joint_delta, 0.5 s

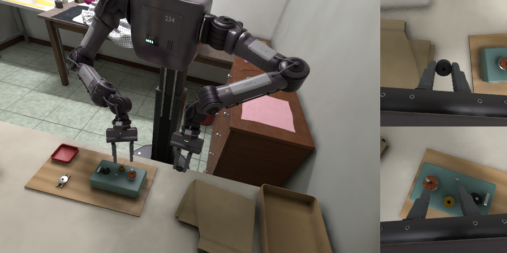R joints 24 26 -55 105 -37 -59 -112, 473 19 140, 49 29 -82, 51 -86 0, 49. L joints 82 68 -108 126 -48 -43 132, 457 241 194, 53 3 -85, -1 -100 -4, 27. Torso joints 859. Camera 937 317 840, -73 -11 -67, -30 94 17

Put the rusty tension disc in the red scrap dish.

R535413500419471494474500 L500499500501499499502488
